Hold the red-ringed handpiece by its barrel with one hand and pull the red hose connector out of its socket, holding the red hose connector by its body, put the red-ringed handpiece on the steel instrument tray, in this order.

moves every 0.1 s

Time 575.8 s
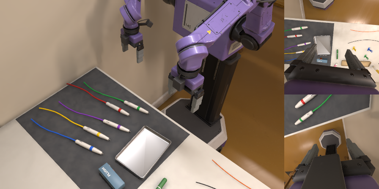C548 R491696488500600500435500576094e503602561 L537670398500600500565500424094e597600455

hold
R499501499500498500500 L499502501501498500500
R498502497500495500500 L496504504502496500500
R495506494499490500500 L491510508505491500500
R491509490498484500460 L484516513508485500460
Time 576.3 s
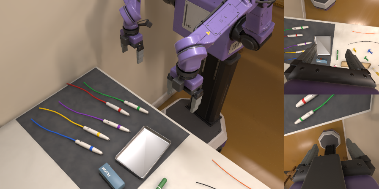C548 R490697487500600500431500572094e502603560 L536671399500600502568502427094e596601454

R487514485498478500460 L477523519511478501460
R484517481498472500472 L471529524514473501472
R481520478497467500500 L466534527516469501500
R480521476496464500500 L463537529518466501500
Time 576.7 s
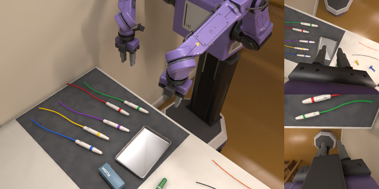C548 R486702481501600498412502548037e495610557 L527681406496599517587512451036e589605451

R479522475496462500500e469534488 L461538531519464502500
R500500500500500500500 L499500500500500500500
L513486491
R500500501
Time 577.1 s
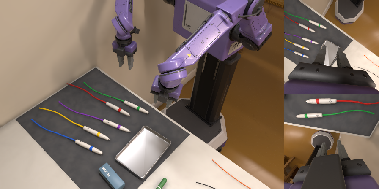C548 R484704479501600497408502539037e492612555 L521687410492597525594516469036e587607450

hold
hold
hold
Re507495496
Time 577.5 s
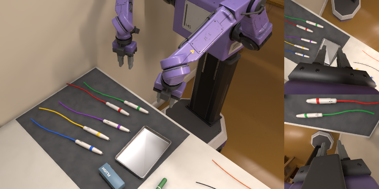C548 R484704479501600497408502539037e492612556 L524684408494597521591514461036e587607450

Re519488490 L500499501
Re530483485
Re535482482
Re536485481
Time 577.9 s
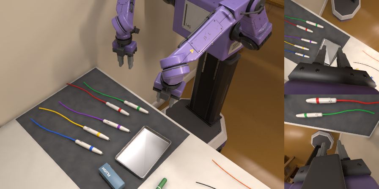C548 R484704479501600497408502539037e500607551 L523684409494598521591514461036e587607450

Re530489484
hold
hold
hold
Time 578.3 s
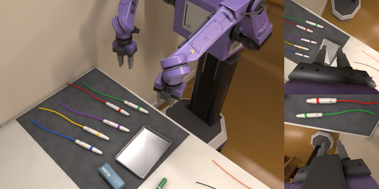C548 R484704479501600497408502539037e508605548 L524684409494598521591514461036e587607450

hold
hold
R499502498500497500500 L497503502501497500500
R496504495499493500500 L493507506503493500500
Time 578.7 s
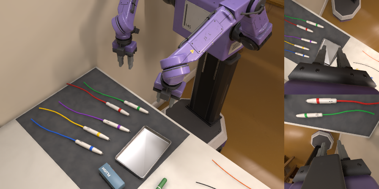C548 R484705479501600497407502537037e508605547 L523684409494597522592514463036e587607450

R492508491499486500500 L486514512507487500500
R489512487498479500500 L479520516510481501500
R485516482497473500500 L471527521513475501500
R483519479497469500500 L466531524515470501500
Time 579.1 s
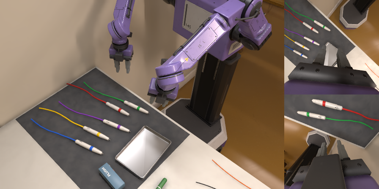C548 R480708475502600495402503517037e502609545 L517690414488595530597518482036e584610449

R482520477497466500500 L463534527517467501500
R480521477497464500500 L462535528518466502500
R480522476496464500500 L461536529518466502500
R480522476496464500500 L461536528518466502500
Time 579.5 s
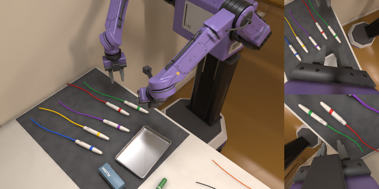C548 R473716466506600493405504470037e492620541 L502704424471586542594518530036e578616446

R480522476496464500500 L460536527517465502500
R481522476496464500500 L460536526517465502500e484518498
R481521477496465500500 L461535525516467501500
R482521478497468500500 L463534525516469501500
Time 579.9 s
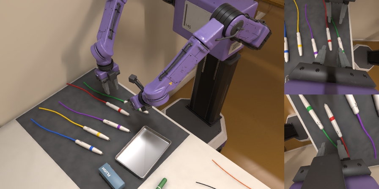C548 R467724457510599492426502433037e485634536 L488716433452577543574509567036e573623445

R483518480497473500500 L467531522513474501500
R486516482497478500500 L472527519510479502500
R490512486498486500500 L480520514506486501500
R493508491499492501500 L486513510504492501500
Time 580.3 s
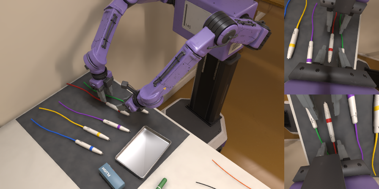C548 R462729452512599493444501417037e484647530 L479725439442571539556500583036e568629443

R497504495 L492507506
R498501498 L497503502
hold
hold
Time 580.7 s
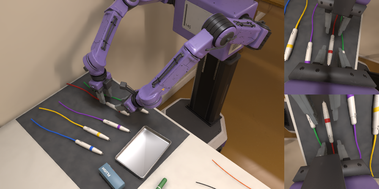C548 R461730451511599493446500416037e485649529 L478726440441571539555500584036e567631443

hold
L498504502
L495508504
L491514507
L489517508499499500500
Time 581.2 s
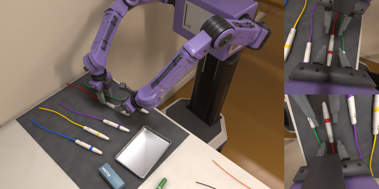C548 R461730451511599493445500416037e485649529 L477728441441571539555500584036e566633443

L488519509
L489518509
L491514506
L494509504500500501500
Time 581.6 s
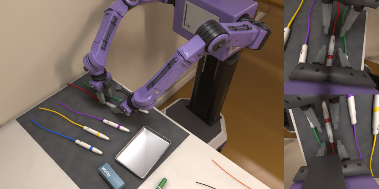C548 R461730451511599493445500416037e485649529 L473734444441571538554500584036e562639444

L497505502
hold
hold
L500500500500500500464
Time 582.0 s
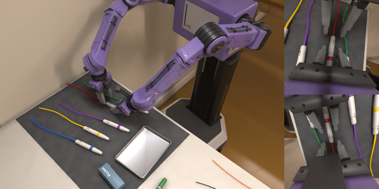C548 R461730451511599493445500416037e485649529 L471736444440571538554501584036e562640444

hold
hold
hold
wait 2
R504504497 L503499498
